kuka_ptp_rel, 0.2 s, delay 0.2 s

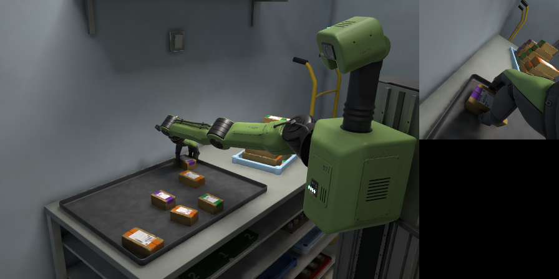R joints 48 64 18 -85 97, 259 -801 792, 5 -8 -100, -88 -48 0, 50, tips 15 13 125, 21 78 125, 4 78 125, -12 77 122. Torso joints 559. Base. Camera 614 663 1438, -29 -90 -34, -95 30 2

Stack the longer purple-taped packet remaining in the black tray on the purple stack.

PTP_REL {A1 0.62, A2 1.49, A3 2.69, A4 -3.15, A5 -2.14}
GRIP(33.4)
SET_thumb({thumb_x -0.7, thumb_y 1.5, thumb_z 0.0})
SET_index({index_x 0.0, index_y -1.1, index_z -0.1})
SET_middle({middle_x 0.0, middle_y -1.1, middle_z -0.2})
